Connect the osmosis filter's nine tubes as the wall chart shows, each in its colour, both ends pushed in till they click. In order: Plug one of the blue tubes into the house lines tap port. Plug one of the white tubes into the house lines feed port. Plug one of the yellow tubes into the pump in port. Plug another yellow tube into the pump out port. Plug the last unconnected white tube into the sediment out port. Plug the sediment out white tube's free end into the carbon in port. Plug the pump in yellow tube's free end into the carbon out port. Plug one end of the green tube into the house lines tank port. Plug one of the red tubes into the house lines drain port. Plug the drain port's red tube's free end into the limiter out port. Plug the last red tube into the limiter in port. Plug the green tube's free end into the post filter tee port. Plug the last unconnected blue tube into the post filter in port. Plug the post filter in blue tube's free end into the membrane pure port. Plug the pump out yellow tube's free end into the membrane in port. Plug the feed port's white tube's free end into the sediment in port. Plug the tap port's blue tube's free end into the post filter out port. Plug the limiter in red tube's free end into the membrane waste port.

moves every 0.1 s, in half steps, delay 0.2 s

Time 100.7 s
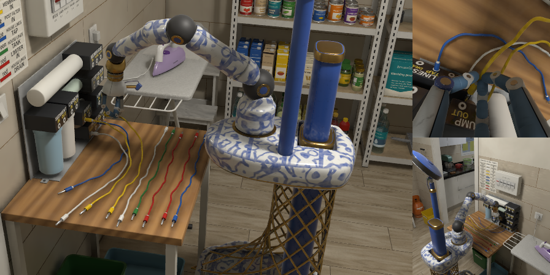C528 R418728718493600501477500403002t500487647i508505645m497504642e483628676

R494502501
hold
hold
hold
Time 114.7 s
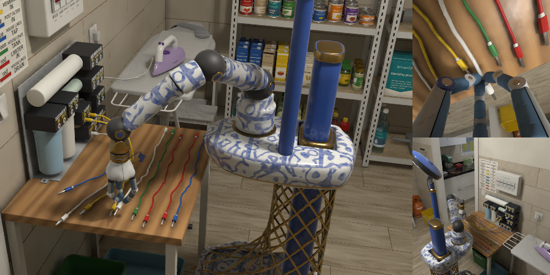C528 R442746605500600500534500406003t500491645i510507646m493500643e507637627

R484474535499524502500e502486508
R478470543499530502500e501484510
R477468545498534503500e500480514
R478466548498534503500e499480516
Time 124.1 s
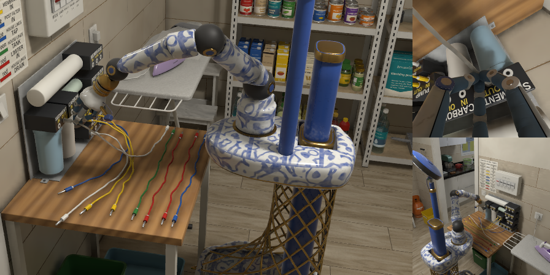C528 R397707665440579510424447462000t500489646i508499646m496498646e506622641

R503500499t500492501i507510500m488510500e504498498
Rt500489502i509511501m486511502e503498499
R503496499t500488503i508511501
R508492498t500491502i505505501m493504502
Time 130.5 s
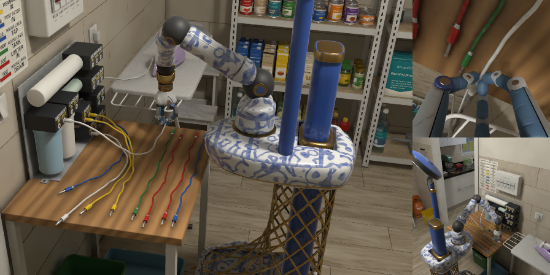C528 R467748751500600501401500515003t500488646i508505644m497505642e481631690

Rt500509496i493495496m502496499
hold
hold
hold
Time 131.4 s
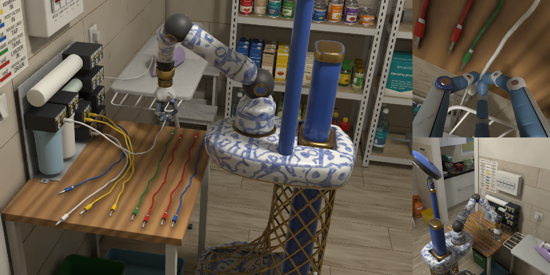C528 R466745750500600500401500512002t500488646i508506645m497505642e482629688

R465472448500468500500e515482455
R459468442502466501500i492495495e520478456
R459466439502464501500e523476458
R459464439502464501500e525478462
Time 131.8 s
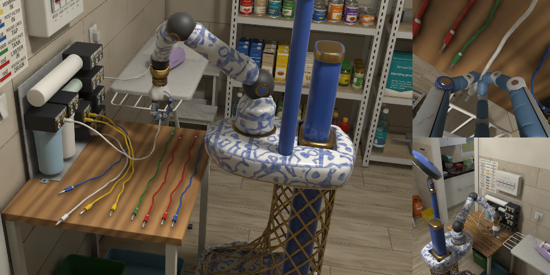C528 R459740740499600502400499492002t500488646i508506645m497505642e486624679

R461466440499466502500e523482465
R461466440499464502500
R458466441502464501500
R458466441502466501500
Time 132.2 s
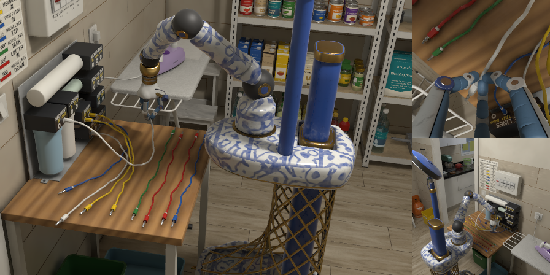C528 R450732726498600502406498465002t500488646i508506645m497505642e491620671

R459468442502466501500
R459466442502464501500
R458466441502464501500e514494478
R458466441499464502500e512496479
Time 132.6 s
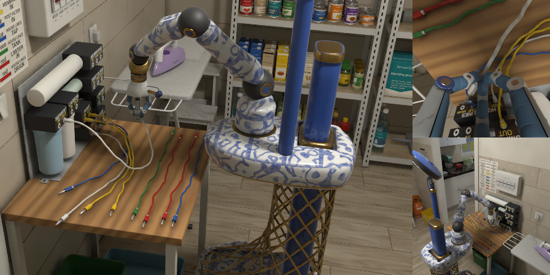C528 R441724713496600503419499441002t500488646i508506645m497505642e496617665

R458466441499464502500
R458466441502464501500
R459466442502466501500
R461466440501466503500
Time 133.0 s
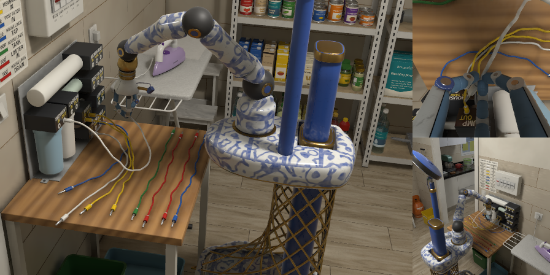C528 R431717699494600502439498421003t500488646i508506645m497505642e498616661

R458466441501464503500
R458468443502466501500
R457474452502470501500t500511495i491494495m504495498e489516491
R457482460499474502500t500510495i492495495m503495498e484520492
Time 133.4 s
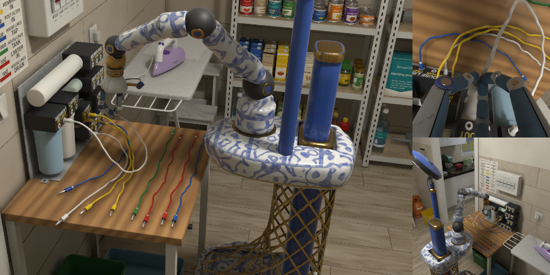C528 R422709686493600502463499407003t500488646i508505645m497505642e499616660

R461494476499484502500t500512494i490493494m505494496
R465504491499492502500t500514493i487492492m508492495
R475506498t500510495i492495495m503495498
R487506501
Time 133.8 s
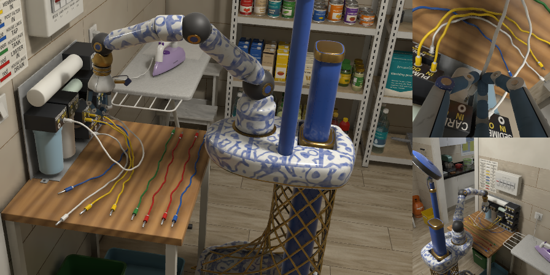C528 R413706678492600501478500402002t500488647i508505645m497505642e494622659

R494504501i492494495
hold
hold
hold
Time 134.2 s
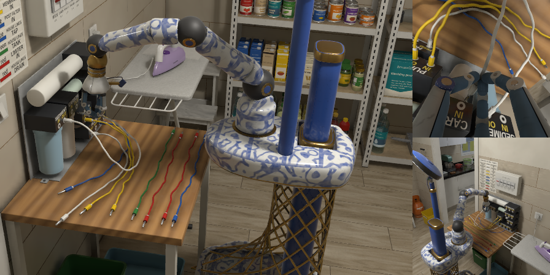C528 R410708678492600501479499402002t500488647i508505645m497505643e492623660

hold
hold
hold
hold
R496498502501500498500t500511494i490494494m505494496
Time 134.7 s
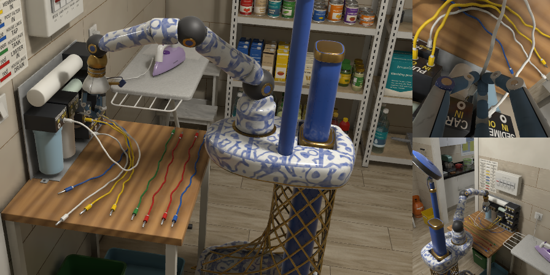C528 R410708678491600501479499402002t500488647i508505645m497505643e492623660

R491496503501500496500t500512494i489493493m506494496
R485494504502498494500t500513494
R484496506502498494500
R482496505499500497500
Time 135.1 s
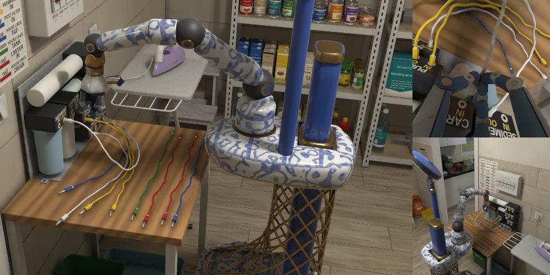C528 R408707679494600502479500402002t500488647i508505645m497505643e490625661

R483498503m507493495
R483500503t500513493i488492493
R482500502
R483500503
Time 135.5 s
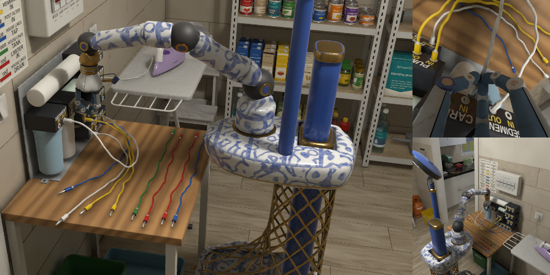C528 R404707680496600501479500402002t500489647i508505645m497505643e486629663

R488498504500500500500
R492500502t500508495i493495495m502495498
R493500500t500500498i501500499m494500502
Rt500495499i507503501m488503503
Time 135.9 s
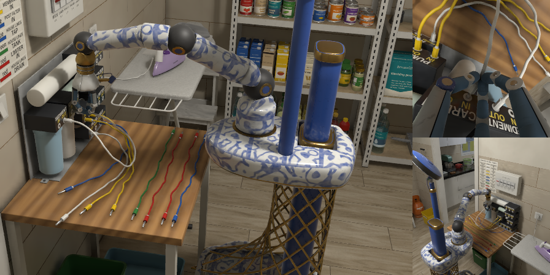C528 R402707680497600501479500402002t500488647i508505645m497505643e484632664

Rt500495500i507504502m487504505
Rm488504504
Ri503502501m491502503
hold
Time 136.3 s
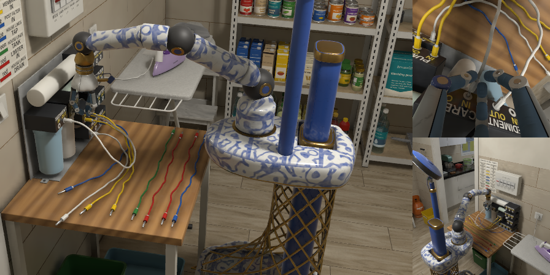C528 R401707680496600501479500402017t500483647i514508647m486509647e484632664

R499500502501500503500
R502500501503498514500m498500500
R508502498505498525500m499500500
R513500499506498530500m500499500
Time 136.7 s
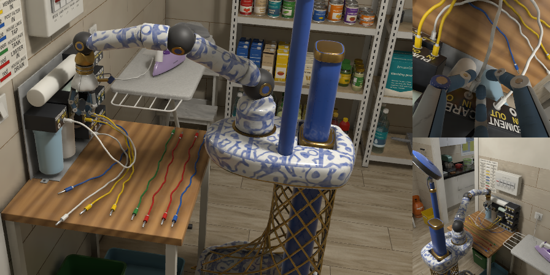C528 R401707680491600502480500402021t500482647i515509647m482510648e486629663

R513502499505498532500m503499499
R510504499506498530500e552460477
R510502499508498532500m503499499e547466481
R509502497508498532500
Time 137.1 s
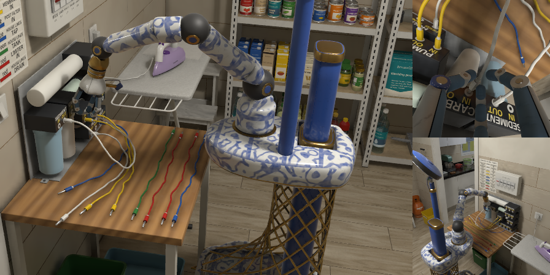C528 R403707680468595506482500402021t500482647i515509647m483510647e497619658

R511502498506498530500t500503500i497499500
R510504499506498530500t500507497i492496496m508496496
R508504498506498530500t500502500i498499500m502499500
R504500501504500519500t500506497i493496496m508496496
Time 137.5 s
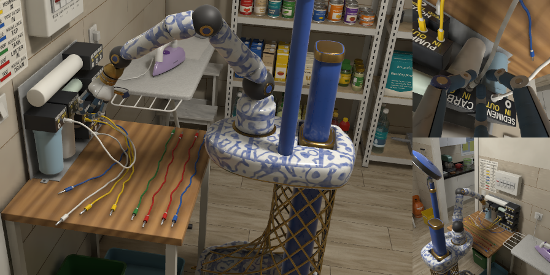C528 R404708680446584509483500401015t500485646i513508646m485508646e506611658

Rt500512494i486491491m514492491
R500500500t500517491i479488486m520488486
Rt500517490i479488485m518490487
Rt500520488i477486482m519489485
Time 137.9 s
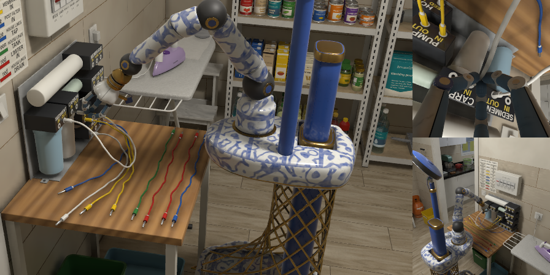C528 R405707680439579511483500401001t500489645i508505643m495504641e508609661

Ri478486482m519488485
R493500500t500519488
R486498503t500519488i477486482m520488484
R482498505
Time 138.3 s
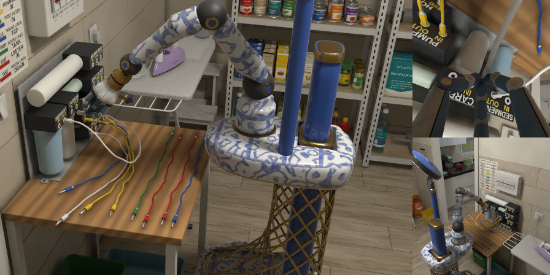C528 R404707680439579511483500401000t500491644i506504643m496502641e507609661

R478498504t500519488
R476498503i476486481
R476498503i475486480
R475500505
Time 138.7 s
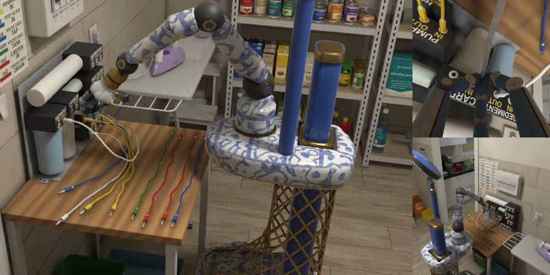C528 R401707680440579510483500401000t500492644i507504644m497501641e505611660

R472500506
hold
hold
hold
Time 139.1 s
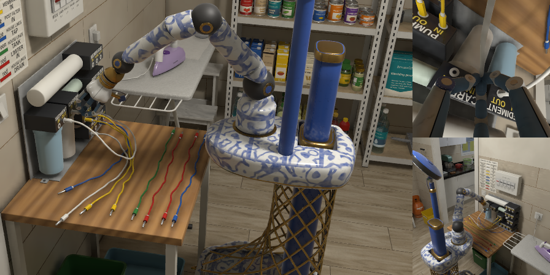C528 R398707681440579511483500401000t500492644i508503644m498501641e503612660

hold
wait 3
R487500501
R484500502
R483500503
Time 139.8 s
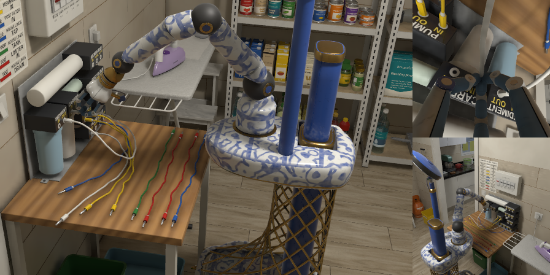C528 R398707681440579511483500401000t500492644i508503644m498501640e503613660

R483500503
R486500503
R490500501i474487480
R498500499
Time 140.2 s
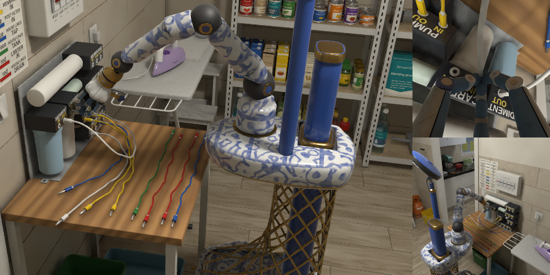C528 R398707681440579510483500401000t500492644i508503644m498501640e503613660

R503500499i475487480m517490486
R503500499t500512492i482491487m510494492
R503500499t500499499i497500497m496502501
R500500500t500490502i508506502m486508505
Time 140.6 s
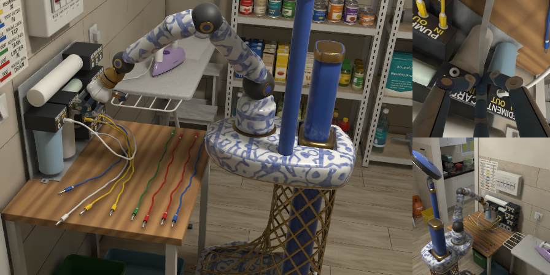C528 R399707681439579511483500401000t500492644i508503644m498501640e504612660

R500498500t500489503i509507503m485508506
R509490501t500488503i509507503m488507505
R523478498t500495501i506504502
R538464494t500499500i502501500
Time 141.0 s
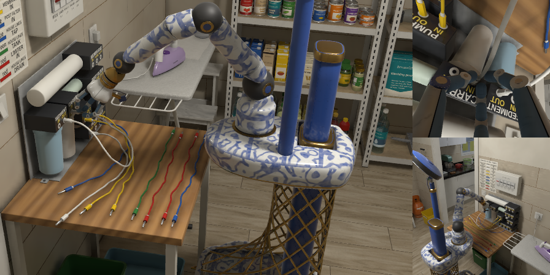C528 R400706681439579511483500401021t500480647i516509646m485509646e505611660

R547456488499500497500i500499500e554474483
R545468472499498494500t500501500i499499500e549484473
R538486453499498490500t500501500e538496465
R530506433501496484500e520510456
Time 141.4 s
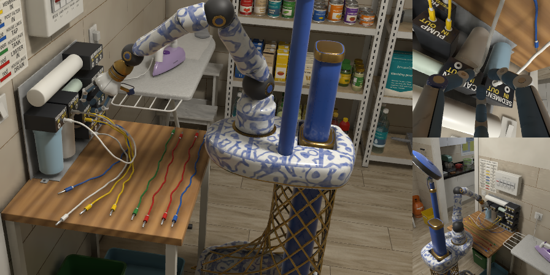C528 R409698677440579510484500401025t500479647i518510647m483510646e516606658

R524524420500494478500e504522450
R519532414498492477500e493528452
R516534415499492476500
R514540418498492474500
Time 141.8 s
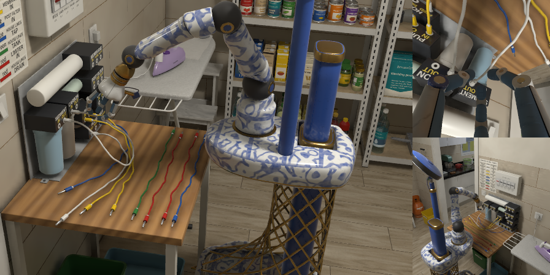C528 R415702660452587507489502401024t500480647i517510647m483510646e518609648

R511546418498490474500
R508552423499490473500
R504558428499490473500e459554471
R500564431498490474500e456560473
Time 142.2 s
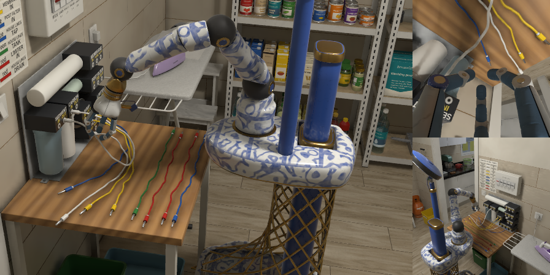C528 R418713642470595504496503400024t500480647i517510647m483510646e512618640

R498566434497492476500e453564481
R498570438497492479500
R498572441497492479500
R498570448498492482500
